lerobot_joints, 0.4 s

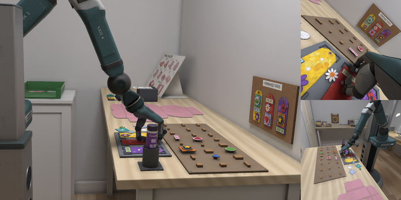R joints 85 32 126 -15 3, 118 -493 1, 4 0 -100, 3 -100 0, 12, tips 18 28 106, 17 65 108, 6 44 70. Torso joints 595. Base. Camera -985 -301 343, 97 -16 -17, -16 -99 4
{"j1.pos": 85.2, "j2.pos": 31.8, "j3.pos": 125.7, "j4.pos": -14.8, "j5.pos": 3.5, "grip.pos": 12, "thumb_x.pos": 17.6, "thumb_y.pos": 27.5, "thumb_z.pos": 106.4, "index_x.pos": 17.4, "index_y.pos": 65.3, "index_z.pos": 107.7, "middle_x.pos": 6.4, "middle_y.pos": 43.6, "middle_z.pos": 70.0, "t1.pos": 595.1, "forward.pos": 0.0, "left.pos": 0.0, "turn_left.pos": 0.0}

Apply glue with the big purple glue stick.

{"j1.pos": 85.2, "j2.pos": 31.5, "j3.pos": 125.7, "j4.pos": -14.5, "j5.pos": 3.5, "grip.pos": 13, "thumb_x.pos": 17.9, "thumb_y.pos": 27.8, "thumb_z.pos": 106.7, "index_x.pos": 17.1, "index_y.pos": 65.2, "index_z.pos": 107.5, "middle_x.pos": 6.4, "middle_y.pos": 43.7, "middle_z.pos": 73.4, "t1.pos": 595.2, "forward.pos": 0.0, "left.pos": 0.0, "turn_left.pos": 0.0}
